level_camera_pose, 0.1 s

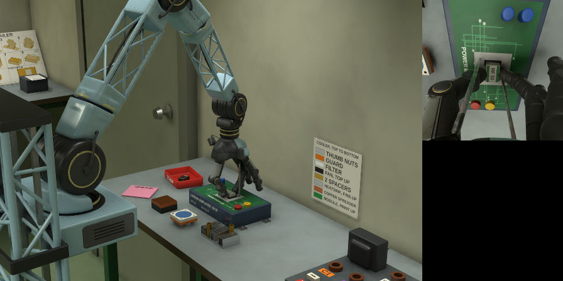R 54 823 1981, 1 100 1, 82 -1 57, 19, tips 0 -22 175, 30 101 174, 0 20 178, -30 95 176. Camera 896, 0 32 95, 100 0 0
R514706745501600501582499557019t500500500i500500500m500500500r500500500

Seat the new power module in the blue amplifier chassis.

R514706745501600501582499557020t500499500
